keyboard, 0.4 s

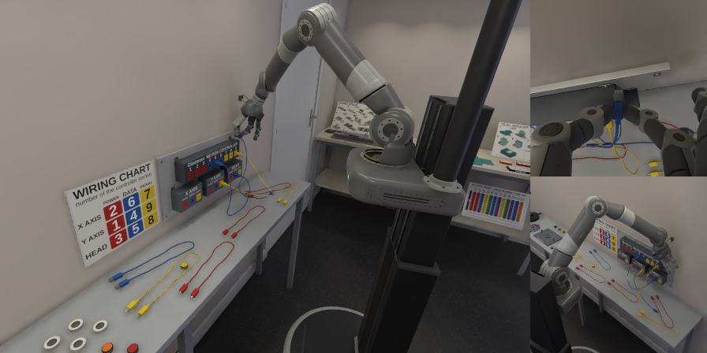R -100 371 1325, -44 89 11, 61 20 77, 10, tips 0 -18 175, 30 100 175, 0 15 179, -30 95 176. Base. Camera 1523, 2 41 91, 100 -6 0

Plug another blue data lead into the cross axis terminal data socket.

> a4 f3 s3 i5 l4 x10 thumb 0 -1 0
